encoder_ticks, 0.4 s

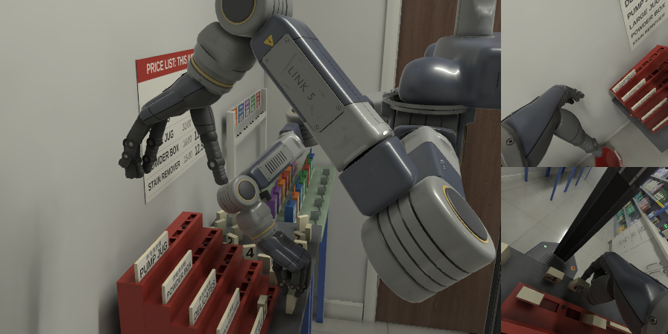R joints -12 75 -103 60 117 -87 -117, 320 85 56, 1 -1 -100, -100 -9 -1, 1, tips 15 35 124, 16 60 125, 6 43 72, -10 41 63, -22 40 58. L joints 92 89 -44 104 92 -99 11, 373 419 411, 0 0 -100, -100 0 0, 96, tips 15 12 123, 21 -106 124, 4 -106 125, -13 -107 122, -28 -104 102. Torso joints 633. Base. Camera 44 961 610, 37 -88 -30, -92 -39 0
1915,2900,876,2727,3374,1059,715,1,15,35,124,16,60,125,6,43,72,-10,41,63,-22,40,58,3097,3058,1545,3227,3100,926,2178,96,15,12,123,21,-106,124,4,-106,125,-13,-107,122,-28,-104,102,633,0,0,2048

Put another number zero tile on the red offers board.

2087,3010,880,2968,3360,1265,1202,0,16,43,122,17,54,123,6,43,67,-10,41,59,-21,41,55,3098,3056,1545,3227,3100,926,2176,96,15,12,123,21,-106,124,4,-106,125,-13,-107,122,-28,-104,102,633,0,0,2048
